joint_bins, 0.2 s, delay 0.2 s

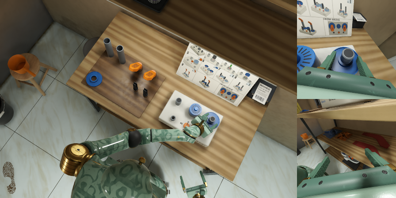R joints -25 21 4 84 132 -53 72, 287 -258 702, 68 63 -37, 70 -71 5, 110. L joints 49 -19 -61 51 2 -52 -114, 588 -192 889, 76 -35 -55, -41 -91 1, 63. Torso joints 355. Base. Camera 144 -47 2266, 26 15 -95, 51 -86 0

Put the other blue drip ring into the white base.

128 128 128 128 128 128 128 255 120 139 140 172 141 89 126 147 128 128 128 128
